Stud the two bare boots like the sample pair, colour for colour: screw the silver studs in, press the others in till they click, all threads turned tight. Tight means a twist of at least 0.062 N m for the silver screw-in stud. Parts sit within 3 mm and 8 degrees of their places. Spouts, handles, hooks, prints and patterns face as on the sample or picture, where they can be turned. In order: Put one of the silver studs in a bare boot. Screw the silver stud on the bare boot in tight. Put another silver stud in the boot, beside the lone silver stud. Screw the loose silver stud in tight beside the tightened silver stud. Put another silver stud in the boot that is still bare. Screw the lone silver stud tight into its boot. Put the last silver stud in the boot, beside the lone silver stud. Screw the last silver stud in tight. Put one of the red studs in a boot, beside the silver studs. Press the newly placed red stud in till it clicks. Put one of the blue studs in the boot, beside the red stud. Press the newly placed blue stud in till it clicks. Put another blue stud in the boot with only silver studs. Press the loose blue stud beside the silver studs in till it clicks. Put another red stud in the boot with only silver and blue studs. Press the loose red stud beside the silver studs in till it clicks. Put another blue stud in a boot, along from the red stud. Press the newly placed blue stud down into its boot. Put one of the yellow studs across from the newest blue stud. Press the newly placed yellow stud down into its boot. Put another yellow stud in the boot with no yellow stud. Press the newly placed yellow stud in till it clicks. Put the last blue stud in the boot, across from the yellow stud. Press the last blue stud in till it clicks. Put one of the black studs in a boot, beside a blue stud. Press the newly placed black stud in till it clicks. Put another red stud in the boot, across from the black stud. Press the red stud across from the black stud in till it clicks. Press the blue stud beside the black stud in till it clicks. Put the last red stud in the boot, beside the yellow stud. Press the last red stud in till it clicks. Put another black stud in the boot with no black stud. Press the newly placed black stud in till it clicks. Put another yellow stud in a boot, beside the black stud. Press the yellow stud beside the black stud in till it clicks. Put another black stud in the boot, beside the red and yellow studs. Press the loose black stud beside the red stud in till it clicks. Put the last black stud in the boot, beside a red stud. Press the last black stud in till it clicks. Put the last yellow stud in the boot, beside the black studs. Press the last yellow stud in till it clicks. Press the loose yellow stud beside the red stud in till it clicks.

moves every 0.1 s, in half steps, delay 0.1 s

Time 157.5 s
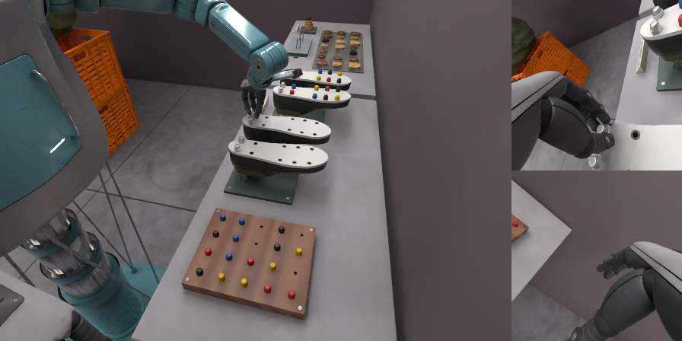C543 R451587273500600500594500466096t515488623i521606624m504606625e379580245 L497616440500600500550500413012t515468624i523441625m506440625e456543456

L500500500500522500500t501489497i499505499m500506498
L500500500500554500500t501488496i499506498m500506497
L498500499500584500500i499507497m500507497
L499500502500604500500t500487496m500508497
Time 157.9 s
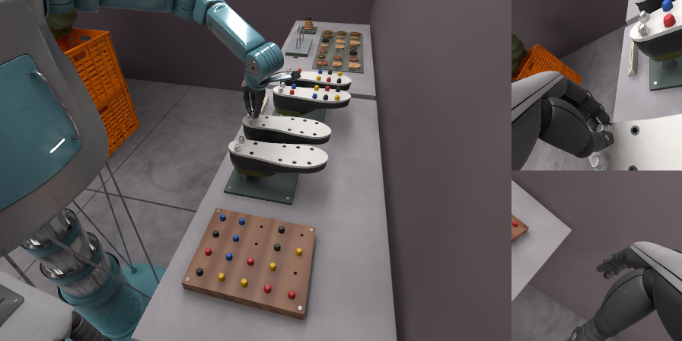C543 R451587273500600500594500466096t515488623i521606624m504606625e379580245 L497616439500600500526500404009t516466624i523442625m506441625e453541460

L499500502500612500500t500485495i499507497
L500500500500612500500t501483494i499508497m500509496
L500500500500614500500t501482494
L499500502498614499500
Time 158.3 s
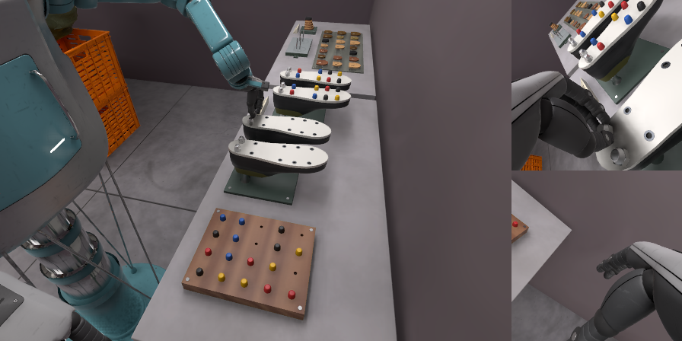C543 R451587273500600500594500466096t515488623i521606624m504606625e379580245 L497616439500600500458500409009t516466624i524443624m506441625e445537467

L499500502498614499500i498507498m499510496
L499502502500614500500
L499502502500604500500
L499502502499588502500
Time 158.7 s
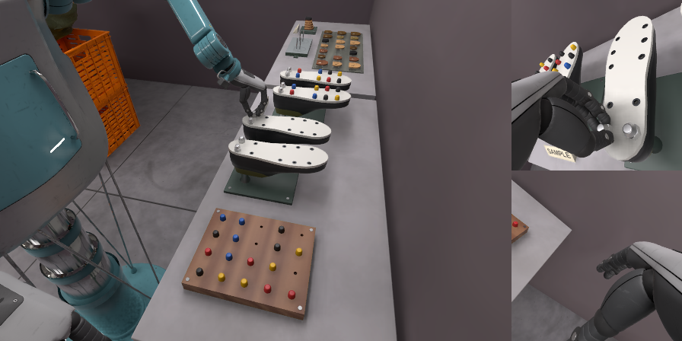C543 R451587273500600500594500466096t515488623i521606624m504606625e379580245 L497616439500600500405500470008t516465624i524443625m506441625e431527476

L499502502499576502500
L499502502499564502500
L499502502498546499500
L500502500498534499500
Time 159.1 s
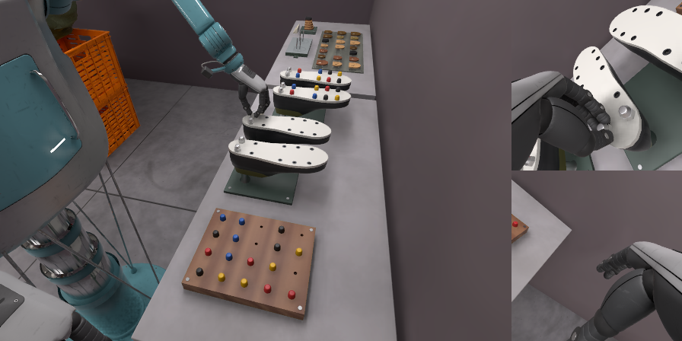C543 R451587273500600500594500466096t515488623i521606624m504606625e379580245 L496616439499600501404499528008t516464624i524442625m506441626e427523478

L500502500499530502500
L502502501499530502500
L501502503500530500500
L501502503500530500500
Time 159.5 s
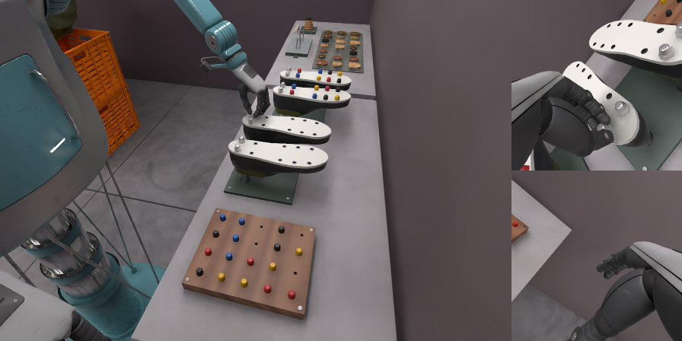C543 R451587273500600500594500466096t515488623i521606624m504606625e379580245 L497616439500600500415500552008t516464624i524443625m506441626e428522478

L501502503500534500500
L499502502500544500500t499484494m500511494
L500502500500552500500
L500502500500556500500
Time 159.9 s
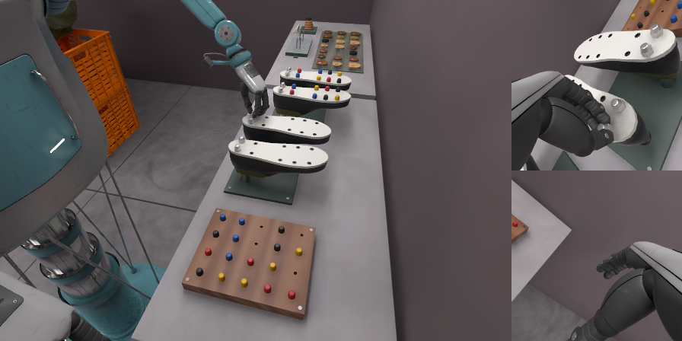C543 R451587273500600500594500466096t515488623i521606624m504606625e379580245 L497616440500600500429500570008t516464624i524443625m506441626e429524477

L500502500500562500500
L500502500500582500500
L502502501500602500500
L502502501502614501500
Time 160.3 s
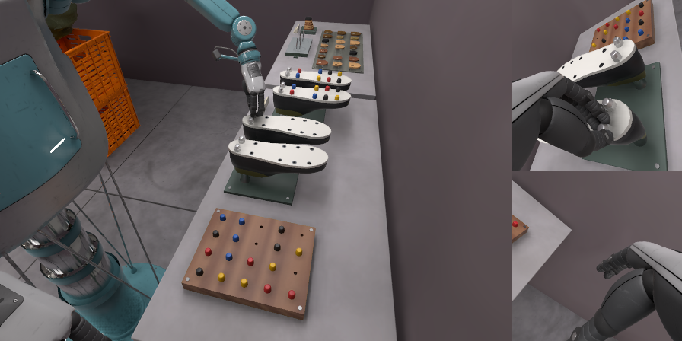C543 R451587273500600500594500466096t515488623i521606624m504606625e379580245 L497616440500600500469500595008t516465624i524443625m507441625e434530475

L500502500502616501500e574548442
L500504500502614501500
L500502500503614499500
L500504500503616499500t498485495i499505498m499508496
